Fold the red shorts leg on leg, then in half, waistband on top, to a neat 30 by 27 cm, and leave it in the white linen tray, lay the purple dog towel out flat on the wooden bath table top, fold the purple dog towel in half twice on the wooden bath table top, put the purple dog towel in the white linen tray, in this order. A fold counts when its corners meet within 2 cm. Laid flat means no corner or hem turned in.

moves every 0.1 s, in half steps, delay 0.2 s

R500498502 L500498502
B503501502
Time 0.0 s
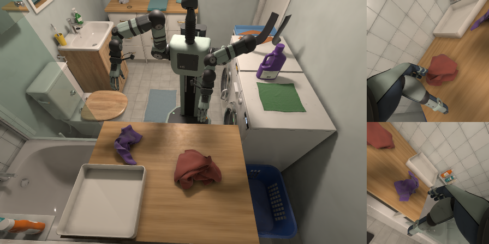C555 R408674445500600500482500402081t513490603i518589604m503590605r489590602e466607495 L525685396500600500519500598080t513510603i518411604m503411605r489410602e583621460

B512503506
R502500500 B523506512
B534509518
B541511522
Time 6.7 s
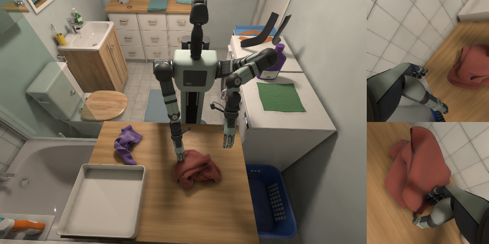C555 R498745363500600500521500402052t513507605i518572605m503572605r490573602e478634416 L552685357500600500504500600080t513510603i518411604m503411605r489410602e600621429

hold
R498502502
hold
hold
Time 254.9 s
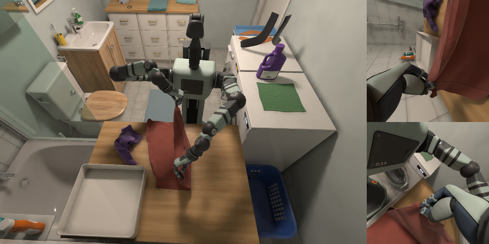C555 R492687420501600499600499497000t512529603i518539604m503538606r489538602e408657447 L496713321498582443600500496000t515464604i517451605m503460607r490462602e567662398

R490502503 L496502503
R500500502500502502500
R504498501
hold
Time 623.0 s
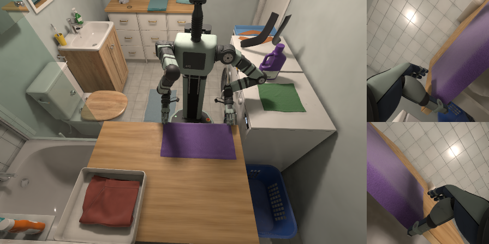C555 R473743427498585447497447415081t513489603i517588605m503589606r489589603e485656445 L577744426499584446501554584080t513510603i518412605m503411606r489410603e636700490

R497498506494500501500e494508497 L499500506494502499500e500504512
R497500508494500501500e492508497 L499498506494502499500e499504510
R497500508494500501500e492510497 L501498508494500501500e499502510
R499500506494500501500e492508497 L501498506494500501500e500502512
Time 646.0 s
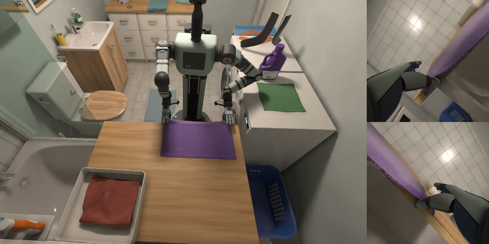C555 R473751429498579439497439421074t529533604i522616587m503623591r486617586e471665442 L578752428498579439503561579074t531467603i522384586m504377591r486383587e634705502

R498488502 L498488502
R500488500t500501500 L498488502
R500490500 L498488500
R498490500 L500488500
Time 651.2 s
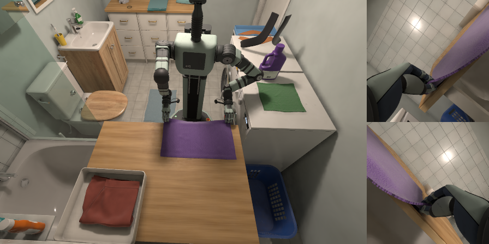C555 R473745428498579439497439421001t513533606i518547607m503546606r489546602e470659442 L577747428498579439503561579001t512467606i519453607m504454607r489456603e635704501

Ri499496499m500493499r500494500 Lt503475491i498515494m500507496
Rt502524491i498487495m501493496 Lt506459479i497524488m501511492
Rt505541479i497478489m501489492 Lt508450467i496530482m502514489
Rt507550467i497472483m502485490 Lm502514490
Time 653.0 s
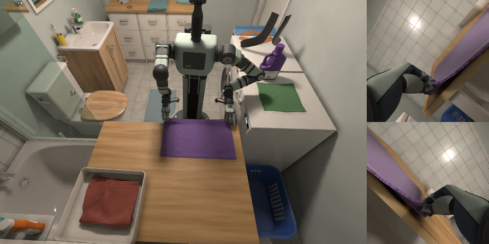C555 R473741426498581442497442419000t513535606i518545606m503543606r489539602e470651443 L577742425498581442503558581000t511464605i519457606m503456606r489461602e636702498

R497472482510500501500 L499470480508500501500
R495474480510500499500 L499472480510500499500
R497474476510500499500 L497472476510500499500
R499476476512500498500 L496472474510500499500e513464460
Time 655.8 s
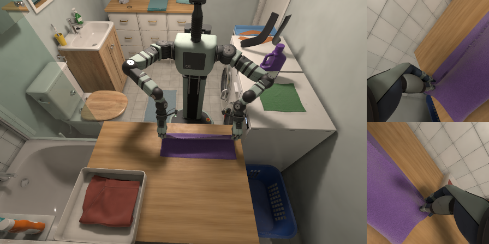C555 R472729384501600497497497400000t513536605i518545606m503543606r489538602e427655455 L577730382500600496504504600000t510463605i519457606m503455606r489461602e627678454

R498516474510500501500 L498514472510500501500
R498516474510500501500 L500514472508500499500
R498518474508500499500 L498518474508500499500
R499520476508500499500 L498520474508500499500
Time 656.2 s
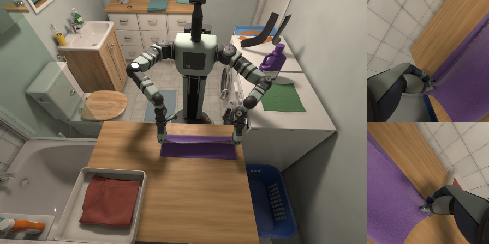C555 R472733377500600505497505400000t513536605i518545606m503543606r489538602e433657451 L576734375500600504504496600000t510463605i519457606m503455606r489461602e621679448

R497520480508500501500 L497518478508500499500
R497518482506502501500 L497516482506500499500
R498514488504502499500 L500512488504500499500
R499508494504500499500 L499508492504500499500
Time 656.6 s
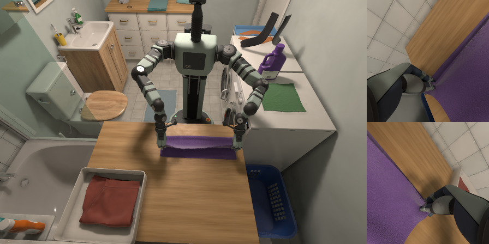C555 R472738372500599511497511401000t513536605i518545606m503543606r489538602e440660447 L576738370501599510504490599000t510463605i519457606m503455606r489461602e616679444

hold
hold
L501498504
hold
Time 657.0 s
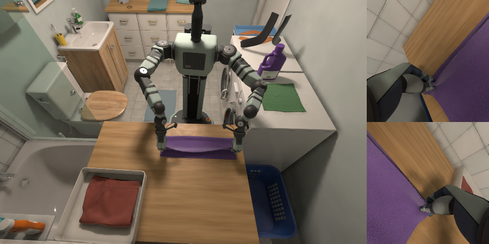C555 R472739371501599513497513401000t513536605i518545606m503543606r489538602e443661446 L576740368501599512504488599000t510463605i519457606m503455606r489461602e614679443

hold
hold
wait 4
R500500500 L498498500
R500502498 L500500498
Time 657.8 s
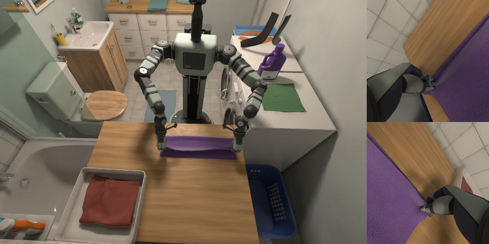C555 R472739371501599512497512401000t513536605i518545606m503543606r489538602e442661446 L576740369501599512504488599000t510463605i519457606m503455606r489461602e614679443

R498504498502500500500 L499502494502500500500
R497504496 L499502494
R497504496502500500500 L499504492502500500500
R497506494502500500500 L499506492
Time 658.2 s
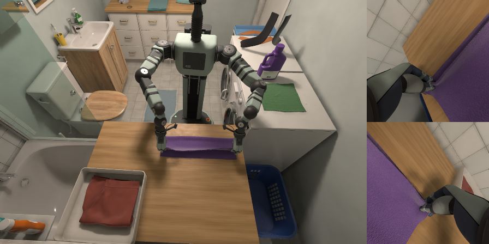C555 R472740370501599513497513401000t513536605i518545606m503543606r489538602e444661446 L576740367501599513504487599000t510463605i519457606m503455606r489461602e613679442

R499506494502500500500 L499506492502500500500
R499508496502500500500 L499508494
R499508496502500500500 L497508494502500500500
R497508496502500500500 L497508496504500501500
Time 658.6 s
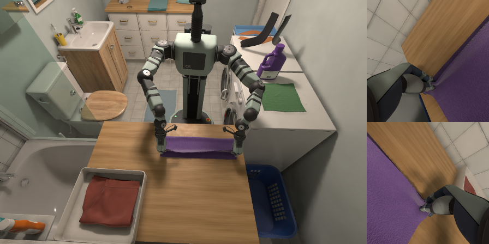C555 R472742368501599515497515401000t513536605i518545606m503543606r489538602e448663445 L577742365501599514504486599000t510463605i519457606m503455606r489461602e610679440

R497508496502500500500 L499508496
R498508498 L500508498
R500506500502500500500 L498506500
R498504502 L498502502502500500500
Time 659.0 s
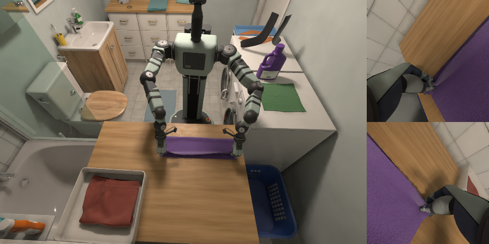C555 R471744367501599516497517401000t513536605i518545606m503543606r489538602e451665444 L576745363500599516504484599000t510463605i519457606m503455606r489461602e608680439

hold
hold
L498498502
hold
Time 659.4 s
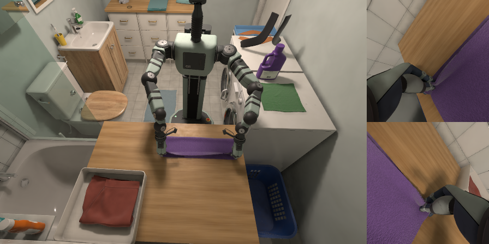C555 R471745367501598517497517402000t513536605i518545606m503543606r489538602e452666444 L576745363500599517504483598000t510463605i519457606m503455606r489461602e607680439

hold
hold
hold
R499498506
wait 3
R498498502t506541473i497475486m501488492r500502500 L500496502t508461474i496525486m501513492r500498501
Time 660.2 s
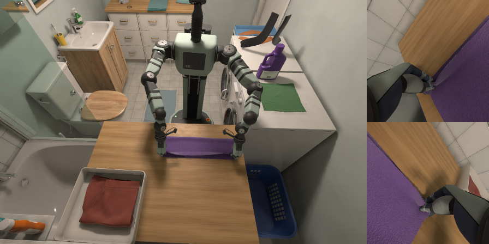C555 R471744367501599517497517402000t513536605i518545606m503543606r489538602e452666444 L576745363500599517504483598000t510463605i519457606m503455606r489461602e607680439

R498496500t502520490i499493496m500501497r500508500 L500494500t505482491i498506497m500500497r499488502
Rt500492498i500514500m500515499r499523501 Lt502512500i499487500m500484500r498477502
Rt499477499i499520499m500518499r499521500 Lt502524500i500480500m500481500r500477500
Rt500473499i499520498m500518499r501515500 L498498502t503527499i498478498m500482499
Rt500480500i499512499m500512500r501510499 Lt501519500i499486499m500491499r502492498
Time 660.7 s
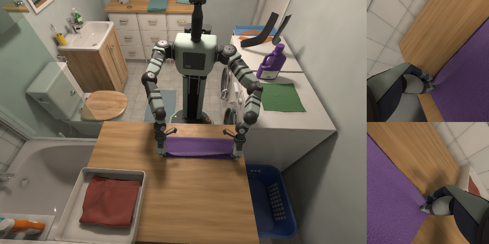C555 R471744366501598517497517402004t513535604i518551606m503552605r489552603e452666444 L577745363500599517504483598004t511466604i518451606m503447606r488446604e607679438

Rt500493500i500503500m500505500 Lt500507499i499495499m500497499
Lt500501500
Rr500501500 Lt500499500i500501500m500501500
hold
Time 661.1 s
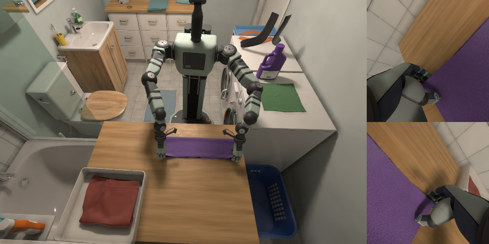C555 R471744366501598517497517402041t513512604i517567605m503566605r489565602e452666444 L576745363500599517504483598042t513488604i517433605m503434605r490434602e607679438

R499498504
Lt500499500
hold
R494498503 L502498502
R492496503 L504496501
R488496502498500500500 L510494499498500500500
R484496500 L514494498
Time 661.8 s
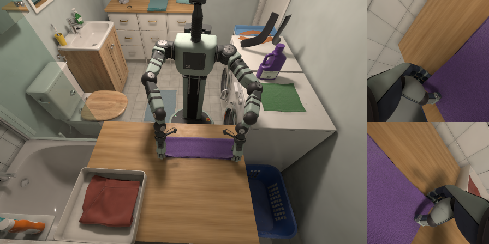C555 R471744366501598517497517402040t513513604i518566606m503566605r489566602e452666444 L577745362500599517504483598040t513487604i517434605m503435605r490434602e607679438

R482494501498500500500 L516494498498500498500
R480492499498500500500 L518492497496500499500
R480490501498500500500 L516490500e505504503
R482490503496500501500 L516490500498500500500
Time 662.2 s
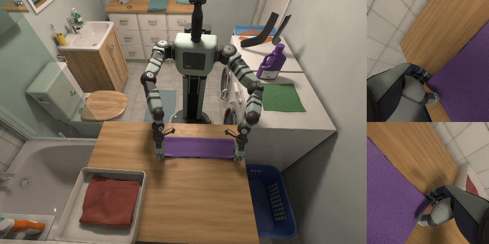C555 R468743365501599516497516401040t513513604i518566606m503566605r489566602e450665444 L580744361501599516504484599039t513487604i517434605m503435605r490434602e609679439

R482490504494500501500 L516490502496500501500
R482488504494500499500 L514486502492500501500
R483488506494500499500 L513486504492500501500
R485486506492500501500 L513486504492500499500
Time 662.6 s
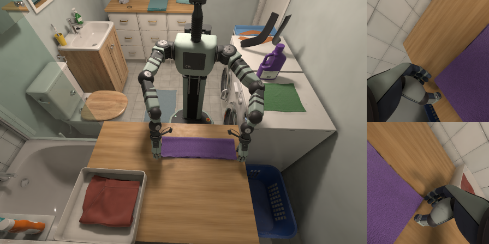C555 R464741365500599513497513401040t513513604i518566606m503566605r489566602e445663445 L584742361500599513504487599039t513487604i517434605m503435605r490434602e612679441

R484484504492500501500e477502507 L513484504492500499500
R485484506492500499500 L515484504494500501500
R485484508494500499500 L513484504494500501500
R485482506494500499500 L511482505492500499500
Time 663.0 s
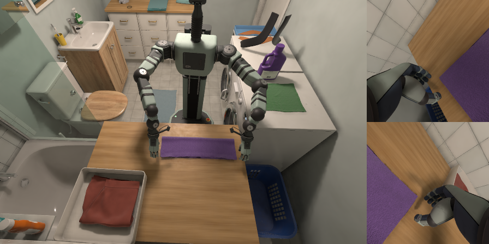C555 R460738365500600507497507400040t513513604i518566606m503566605r489566602e438662448 L587739361500600507504493600039t513487604i517434605m503435605r490434602e616679444

R489484508494500501500 L509482505492500499500
R489484508494500501500 L509484505494500501500
R493486505 L506488503
R494492503496500499500 L503492504498500500500
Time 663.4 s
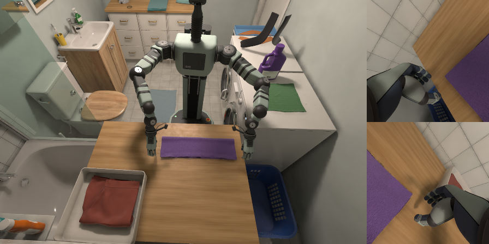C555 R458736366500600503497503400040t513513604i518566606m503566605r489566602e435661450 L589736361500600502504498600039t513487604i517434605m503435605r490434602e619678446

R496496503 L500494502
hold
hold
hold
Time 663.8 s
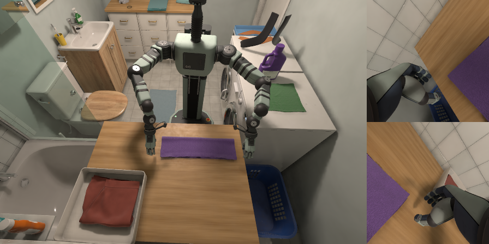C555 R457734366501600500497500400040t513513604i518566606m503566605r489566602e432660451 L591734361500600500504500600039t513487604i517434605m503435605r490434602e621677447

hold
Lt504498501i500497500m500499500
Lt524487499i501486500m500489502r500496501
Lt541468489i503462491m500467500r499483501
Lt541451474i504454481m500450490r497464495
Lt519443463i504463479m500451480r496454483
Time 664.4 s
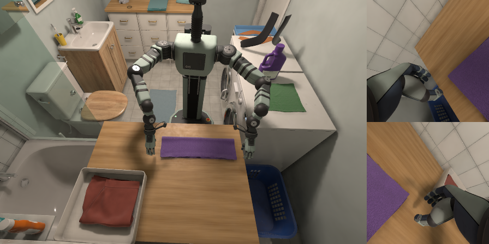C555 R457734366501600500497500400040t513513604i518566606m503566605r489566602e432660451 L591734361500600500504500600043t535476604i518418605m503422607r489429603e621677447

Lt495453466m500469481r497463481
Lt487472480i501493493
Lt493491493i499501501m500497497
Lt497504504i495519515m500517512r500506504
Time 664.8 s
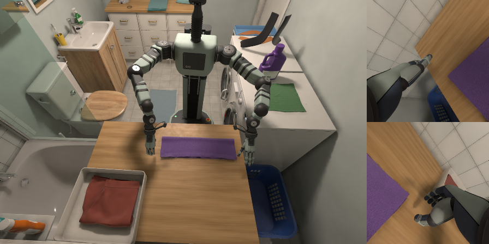C555 R457734366501600500497500400040t513513604i518566606m503566605r489566602e432660451 L591734361500600500504500600026t553417565i522382584m503374588r486381585e621677447

Lt494518511i492546524m500557517r502542517
Lt484529510i494567518m501583490r505576500
Lt474537502i497559506m502568465r506575468
Lt476532496i500536498m501535459r503545459
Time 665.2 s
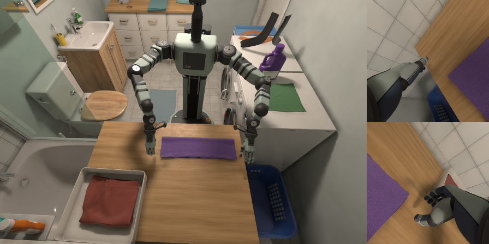C555 R457734366501600500497500400040t513513604i518566606m503566605r489566602e432660451 L591734361500600500504500600000t544430574i514422607m504429604r488422601e621677447

Lt484520495
hold
Lt496503497i500504499r500500495
Rt504502500i500503500 Lt498502498i500502499r500500496
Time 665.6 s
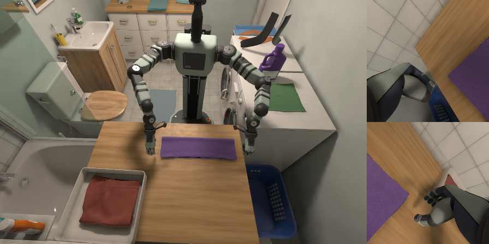C555 R457734366501600500497500400040t513513604i518566606m503566605r489566602e432660451 L591734361500600500504500600000t521461570i514457605m505463563r491467560e621677447

Rt524515499i501516499m500508502r500504500 Li500502499
Rt541533488i503536491m500527502r499515500 Lt499501499
Rt541550474i504545482m500551489r498534496 Li500499501
Rt518557463i504535480m500552480r497544486 Li500499501
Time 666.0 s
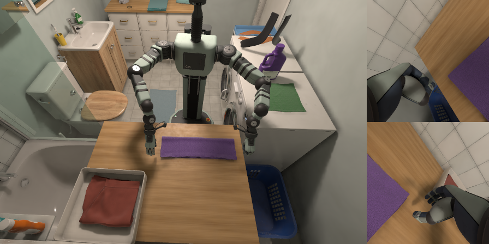C555 R457734366501600500497500400041t536525604i519582604m503576607r489571603e432660451 L591734361500600500504500600000t519463568i515461604m505464563r491467556e621677447

Rt493547467i502520484r497540479
Rt486526481i501508491
Rt492508496i499501499m500502497
Rt497495504i495484512m500482512r500495504
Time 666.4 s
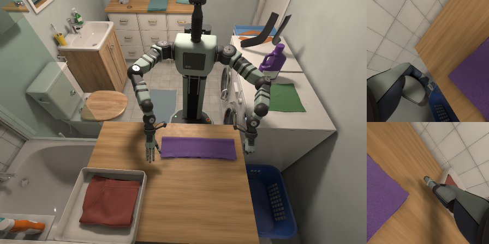C555 R457734366501600500497500400025t552583565i522616586m503627588r486619585e432660451 L591734361500600500504500600000t518463568i515461604m505464563r491467556e621677447

Rt495482510i492457522m500442516r502458519
Rt485471509i494435517m501417489r505423503
Rt475463501i497443505m502431465r506424470
Rt477470494i500464498m502466462r504454459
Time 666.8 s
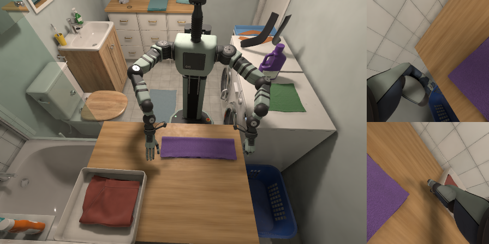C555 R457734366501600500497500400000t543570574i514578607m503571603r488580601e432660451 L591734361500600500504500600000t518463568i515461604m505464563r491467556e621677447

Rt483480494i501489498m501492480r502486471
Rt491490496i500497499m500498494
Rt494495498i500498499m500500496r500499494
R505498503t498498498i500498499r500500496 L497498505498500500500
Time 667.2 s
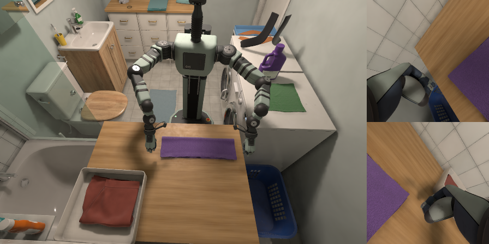C555 R457734366501600500497500400000t520539569i514544606m505537566r492533560e432660451 L591734361500600500504500600000t518463568i515461604m505464563r491467556e621677447

R515498506498500500500t499499499i500499500r500501497 L495498507498504500500
R529498506494498501500i500498500 L491498507496510501500
R542498508492496501500 L487498508494514501500
R550500509492494499500i500499500 L481498511492518503500
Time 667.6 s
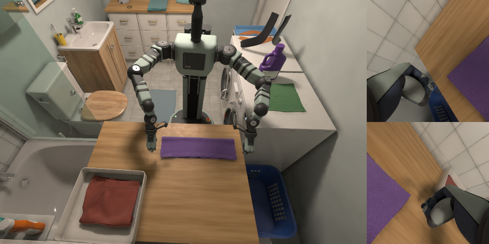C555 R460734366500600498497498400000t518538568i514541605m505537563r492534556e432660451 L589734361500600499507501600000t518463568i515461604m505464563r491467556e622678448

R558500510490494499500 L478500513492520503500
R562502511488494500500 L478502515490522503500
R564504509488494500500e517516492 L476502514490522503500
R562504509490496497500 L476502514490522503500e506514511
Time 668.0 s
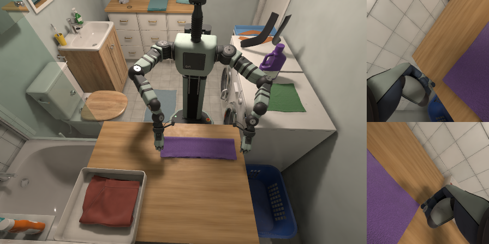C555 R473734368501600491502491400000t518537567i515540604m505537563r492534556e434660450 L585735363497600493522508597000t518463568i515461604m505464563r491467556e625679452

R560504510490494497500 L476504514490522503500
R558506510488494500500 L476506516490522503500
R558504510488494500500 L476504516490522503500
R558508510488494500500 L476508516492522503500
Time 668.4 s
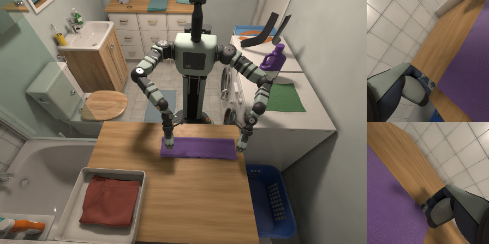C555 R486735369502598483505483402000t518537567i515540604m505537563r492534556e438663448 L580736366493599487538515591000t518463568i515461604m505464563r491467556e627681455

R556514510490496499500 L476514514492522503500
R552520509492496499500 L476518514492520503500
R546522508492496499500 L478522513494516503500
R536522509492496499500 L481520511494512503500
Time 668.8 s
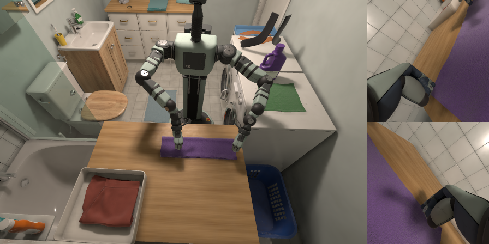C555 R499738371503597475509475404000t518537567i515540604m505537563r492534556e445665446 L575739368488598482552522583000t518463568i515461604m505464563r491467556e628682457

R525516507 L487514508494510501500
R513508504496498499500 L491508507
R505504503
hold
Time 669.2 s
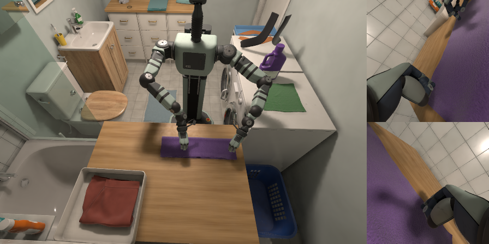C555 R505742371504596472511472405000t518537567i515540604m505537563r492534556e448668445 L572743370486597480557525578000t518463568i515461604m505464563r491467556e628684457

L498498502
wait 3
R498498500
hold
hold
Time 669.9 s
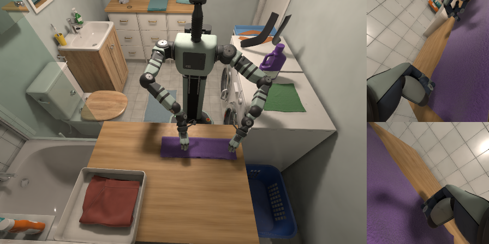C555 R505742371504596471511471405000t518537567i515540604m505537563r492534556e449669445 L572743370486597480557525578000t518463568i515461604m505464563r491467556e628684457

hold
R498500502 L498502502
R498504502 L498504502
R498508502 L498508502
R498510502 L498510502
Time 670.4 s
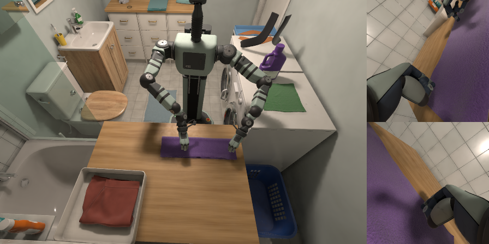C555 R505743371504596471511471405000t518537567i515540604m505537563r492534556e449669445 L572744370486597480557525578000t518463568i515461604m505464563r491467556e628684457

R499510504e500516502 L498512502
R499510504 L498510502
R498508502 L498508502
R498506502500500500500 L498506502
